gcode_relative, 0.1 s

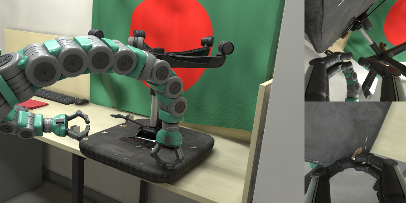R 647 -588 68, 0 0 -100, 16 -99 0, 0, tips 0 -11 128, 12 8 129, -12 5 129. L 680 -235 152, 58 -82 1, 58 42 70, 11, tips 0 15 130, 12 -13 131, -12 -14 131. Camera -406 -931 591, 90 36 -25, 38 -92 7

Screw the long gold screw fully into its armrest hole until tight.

T1 G91 G1 X0.2 Y1.5 Z0.0 A-0.2 B0.4 C-11.9 S0.0
T2 G91 G1 X0.0 Y0.0 Z0.0 A0.0 B0.0 C0.0 S10.9
